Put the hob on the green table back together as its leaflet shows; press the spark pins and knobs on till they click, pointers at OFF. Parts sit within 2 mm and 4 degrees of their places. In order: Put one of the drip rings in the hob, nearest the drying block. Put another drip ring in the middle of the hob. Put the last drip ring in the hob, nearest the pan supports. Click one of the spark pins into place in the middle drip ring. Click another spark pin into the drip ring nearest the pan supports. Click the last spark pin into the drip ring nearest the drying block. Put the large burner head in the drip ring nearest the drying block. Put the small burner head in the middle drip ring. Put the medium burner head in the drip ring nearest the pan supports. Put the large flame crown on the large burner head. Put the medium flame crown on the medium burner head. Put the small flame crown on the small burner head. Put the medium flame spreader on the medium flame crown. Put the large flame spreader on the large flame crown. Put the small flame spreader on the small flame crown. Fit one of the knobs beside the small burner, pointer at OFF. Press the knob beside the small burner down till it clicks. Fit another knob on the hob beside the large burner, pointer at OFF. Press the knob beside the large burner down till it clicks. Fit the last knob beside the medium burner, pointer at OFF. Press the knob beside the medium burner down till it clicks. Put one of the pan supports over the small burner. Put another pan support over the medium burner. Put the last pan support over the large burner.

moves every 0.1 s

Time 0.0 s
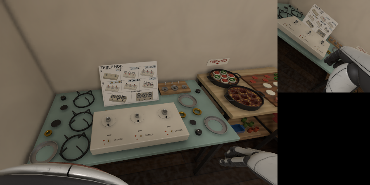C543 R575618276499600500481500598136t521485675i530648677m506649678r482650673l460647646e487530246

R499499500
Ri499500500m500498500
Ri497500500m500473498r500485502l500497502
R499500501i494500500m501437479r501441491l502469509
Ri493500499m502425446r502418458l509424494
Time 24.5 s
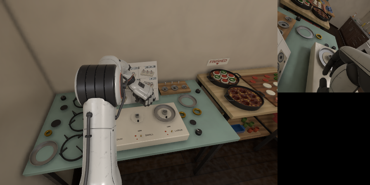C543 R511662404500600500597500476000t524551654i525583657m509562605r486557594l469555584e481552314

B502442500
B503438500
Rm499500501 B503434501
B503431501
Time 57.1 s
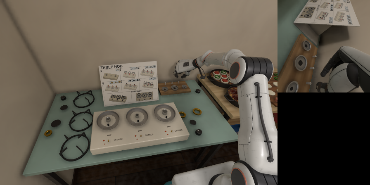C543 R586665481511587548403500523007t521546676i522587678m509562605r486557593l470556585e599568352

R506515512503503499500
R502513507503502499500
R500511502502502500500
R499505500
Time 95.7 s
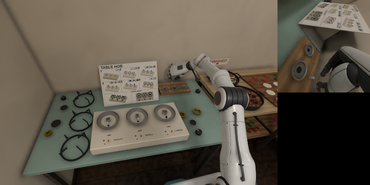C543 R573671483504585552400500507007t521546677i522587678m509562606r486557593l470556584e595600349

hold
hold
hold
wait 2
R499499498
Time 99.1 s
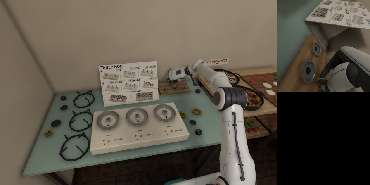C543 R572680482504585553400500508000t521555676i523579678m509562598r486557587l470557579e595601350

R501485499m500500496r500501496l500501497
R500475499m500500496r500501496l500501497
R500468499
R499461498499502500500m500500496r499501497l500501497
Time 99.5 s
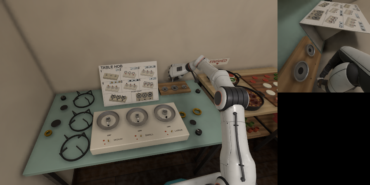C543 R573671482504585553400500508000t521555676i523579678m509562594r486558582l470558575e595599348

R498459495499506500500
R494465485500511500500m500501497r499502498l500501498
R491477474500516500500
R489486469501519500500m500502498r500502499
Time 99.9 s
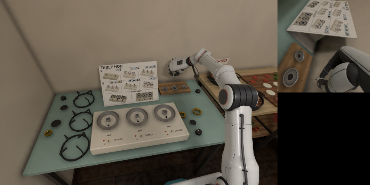C543 R571657477512585551403499523000t521555676i523579678m509563590r486560580l469559572e592587338

R489490469501519500500
R489493470500519500500
R489494472500519500500
R490495474500518500500
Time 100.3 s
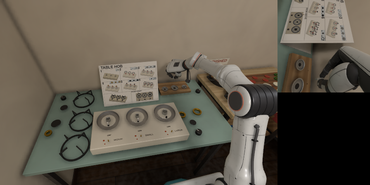C543 R567654464525585546414499550000t521555676i523579678m509565589r486561580l469559572e586574321

R492496476500516500500
R493496479500515500500
R493497481500514500500
R493497482500513500500
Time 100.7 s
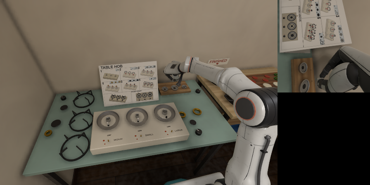C543 R564652454535585539428498569000t521555676i523579678m509565589r486561580l469559572e583569310

R494497483500513500500
R494497483500514500500
R494498482500514500500
R494498480500516500500
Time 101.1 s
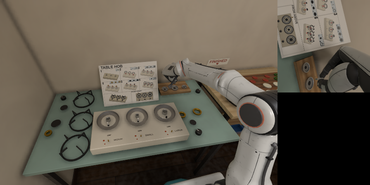C543 R562652446541585532442497582000t521555676i523579678m509565589r486561580l469559572e582567304

R493496479500518500500
R493497478500519499500
R493497478500519499500
R493497477500520500500
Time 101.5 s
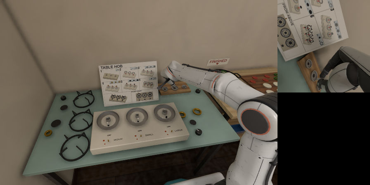C543 R559651437548585521466496594000t521555676i523579678m509565589r486561580l469559572e579566301

R493498477500520500500
R493499477500520499500
R493499477500520499500
R493499477499520500500
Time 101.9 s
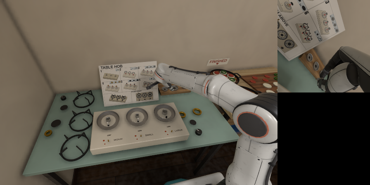C543 R556650426552585508495494600000t521555676i523579678m509565589r486561580l469559572e576566300

R493498477499520500500
R493499476499520499500
R493500476499520499500
R494500475499520500500
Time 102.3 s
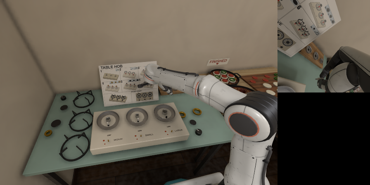C543 R552650416552585493523493597000t521555676i523579678m509565589r486561580l469559572e571568303

R494500475499520500500
R493500475499520499500
R493501474498520499500t503511497
R493500473498520500500
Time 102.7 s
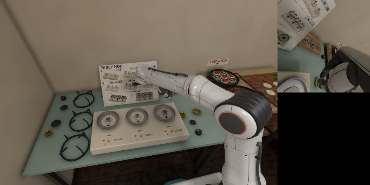C543 R549649405548586480550492586000t522555676i523579678m509565589r486561580l469559572e566570306

R493500472498520500500
R493501471498520500500
R493503470498521500500
R493504469498520500500
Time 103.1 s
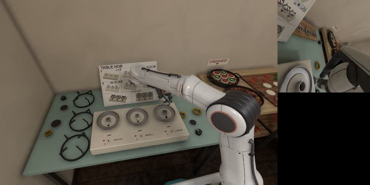C543 R546650392540586468573492568000t522554676i523579678m509565589r486561580l469559572e563572308

R492505470498519499500
R494510476498516500500
R497517484498513500500
R500519491498509500500
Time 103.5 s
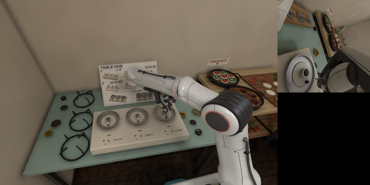C543 R543654382532586459586492550000t522554676i523579678m509565589r486561580l469559572e560574311

R500518496
R500511498
R501504499
hold
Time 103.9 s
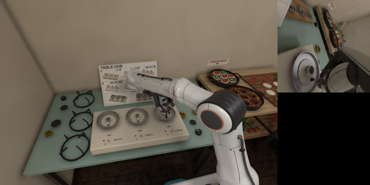C543 R542659381531585457588492547000t522554676i523579678m509565589r486561580l469559572e559575313

hold
hold
hold
Rt501511496
R502499499
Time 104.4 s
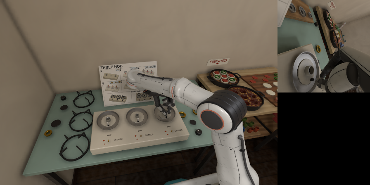C543 R542659381530585457588492547000t522555676i523579678m509565589r486561580l469559572e559575313

hold
hold
hold
R501501499499500501500
R501503500498500501500
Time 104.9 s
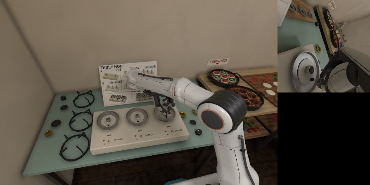C543 R543659381530585456588493547000t522554676i523579678m509565589r486561580l469559572e559575313

R501504500
R500504499499501500500
R501503499
R501503499
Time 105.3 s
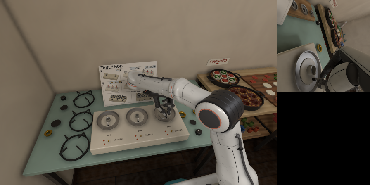C543 R543661381529584455589494546000t522554676i523579678m509565589r486561580l469559572e558576314

R501502499
hold
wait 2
R501500499t502519493i503480492m500499501r500500501l501500501
R501502499t504530488i506470486
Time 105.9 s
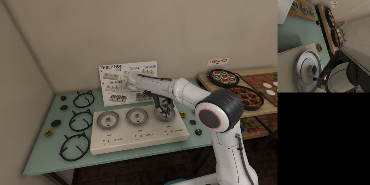C543 R542662381529584455589494546000t522555676i523579678m509564589r486561580l469559572e558576314

R501502499t504532487i506468485r499500500l500500501
R501502500r499501499
R501503500m500500499l500500499
R501504499
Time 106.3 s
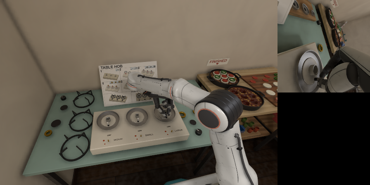C543 R542663381529584455589494546000t521556676i524579678m509564590r485561580l469559573e558576315

R501506499
R501507499
R502507498
hold
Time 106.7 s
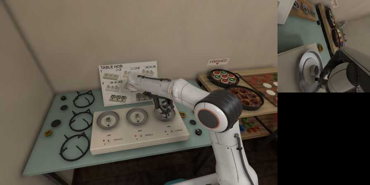C543 R542664382529584455588494546000t519556676i524579678m509564589r485561580l469559572e558577315

hold
hold
R502504499
R502501499
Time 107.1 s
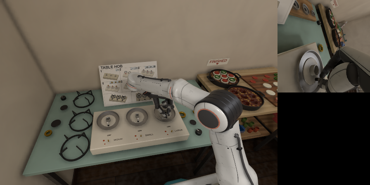C543 R542664382530584455588494546000t519556676i524579678m509564589r485561580l469559572e558577315

R502499498
R502498499
R501498499t504532486
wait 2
R501498499t502517494i502484494
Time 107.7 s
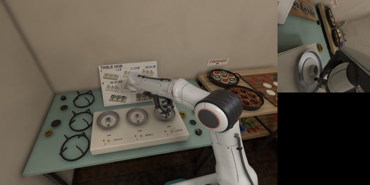C543 R542663381530584455589494546000t521555676i524579678m509564589r485561580l469559572e558577315

R501497499t500499500i500499500
Ri500501500
Rt500499500i500501500
Rt500499499i500502499
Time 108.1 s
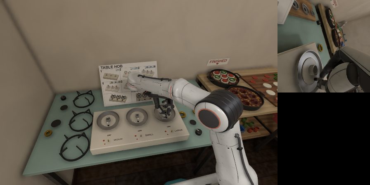C543 R542663381529584455589494546000t521553676i524581678m509564589r485561580l469559572e558576314

Rt500498500
Rt500494500i499505500m500499506r500497504l501498504
Rr501496505
Rm500499511r500498510l501498508
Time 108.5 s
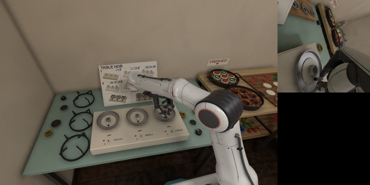C543 R542663381529584455589494546005t521548676i523586678m509562594r486558583l469557575e558576314

Ri499500500r500499507
Rm499501505r500500506l500500504
R502496499m499500503l500500502
R502492499m500500503r500500503l501500502
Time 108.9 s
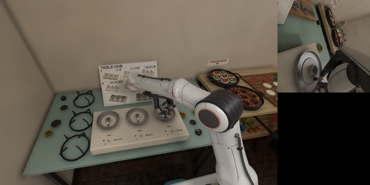C543 R542662381529584455588494546006t521547676i522586678m509562602r486557592l469556582e558576314

R501490499l501500502
R501491499m500500502l501500502
R501494500l500499501
Rl500499501
